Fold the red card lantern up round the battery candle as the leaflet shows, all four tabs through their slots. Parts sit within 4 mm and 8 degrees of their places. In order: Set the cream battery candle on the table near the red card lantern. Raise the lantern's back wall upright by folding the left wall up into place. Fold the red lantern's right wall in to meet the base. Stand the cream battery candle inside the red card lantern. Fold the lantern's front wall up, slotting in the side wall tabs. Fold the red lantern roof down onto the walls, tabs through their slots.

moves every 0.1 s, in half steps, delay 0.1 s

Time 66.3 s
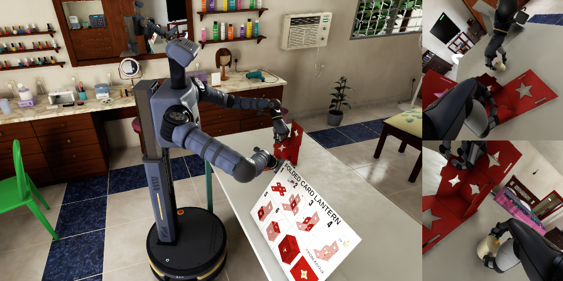C532 R593722526524597509591474534040t515520624i524575625m506575625r490540558l479540552e530649444 L594704577501600500472500596000t517466607i520453606m507455562r490457556l478458551e528667648

hold
Rt502517496r500501499l500501499
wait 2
R502482499r499501499l500501499
R499462503
R488458515502506499500e507478500
R471470533500512500500r500502500
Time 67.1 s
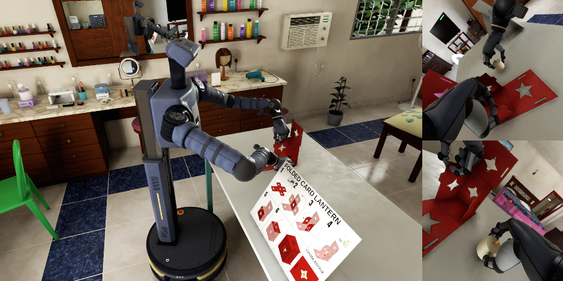C532 R592716527524597509591474532040t515520624i524575625m506575625r490542556l478542551e531646444 L594704577501600500472500596000t517466607i520453606m507455562r490457556l478458551e528667648

R456482554500518500500
R447494574500520500500
R454502588e529532576
R465504595500504500500e530524585
R476506593e525522584
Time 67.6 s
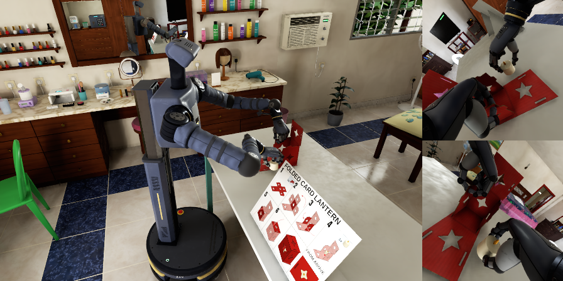C532 R580714546525597506594474521040t515520624i524575625m506575625r490543556l478542551e537652460 L594704577501600500472500596000t517466607i520453606m507455562r490457556l478458551e528668647

R485506585e518520581
R509508567
R533512548
R540514529
R537514517500500500500
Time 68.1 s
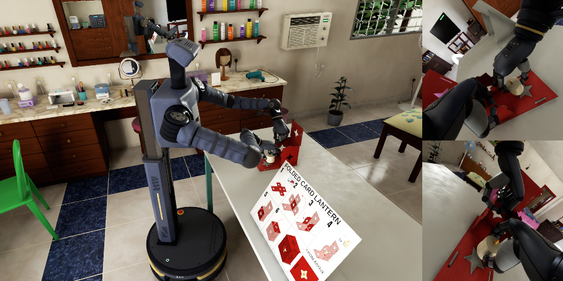C532 R583716563525597506594474521040t515520624i524575625m506575625r490543556l478542551e540656476 L594704577501600500472500596000t517466607i520453606m507455562r490457556l478458551e528667647

R527514509
R515516505
R506520501
R502520499
R502512499e501498502
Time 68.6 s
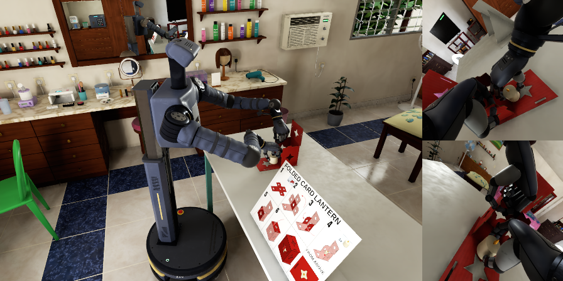C532 R587721564525597506594474521040t515520624i524575625m506575625r490543556l478542551e539659478 L594704577501600500472500596000t517466607i520453606m507455562r490457556l478458551e528667648

R500504500e502496503
hold
hold
Rt501513498i500493499m500494499
Rt500504500i500498500m500498500
Rt500499500i500501500m500501500
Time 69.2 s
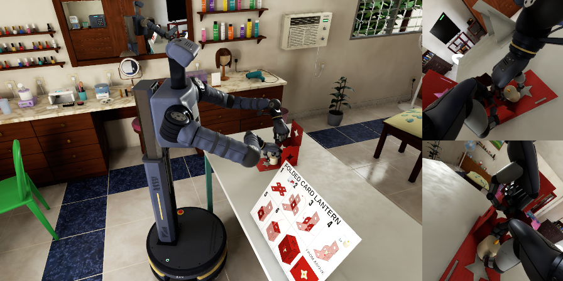C532 R587721564525597506594474521040t515520624i524575625m506575625r490543556l478542551e539658479 L594704577501600500472500596000t517466607i520453606m507455562r490457556l478458551e528667647

Rt500498500i499502500m500502500
Rt500497500i500503500m500503500
Rt500496500i500504500m500504500
Rt500492500i500508500m500507500r500498503l500498504
Ri500506500r500499503l500499503
